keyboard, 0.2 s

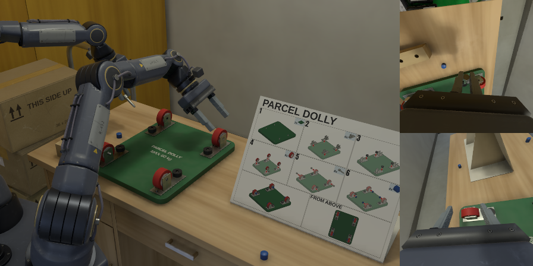R 43 685 1268, 65 68 -33, -59 17 -79, 66. L -260 668 1421, 32 95 6, 73 -28 62, 14. Base. Camera 1550, -1 50 87, 100 2 0

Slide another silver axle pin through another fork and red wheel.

L> d26 f13 w13 k14 q4 l5 x14
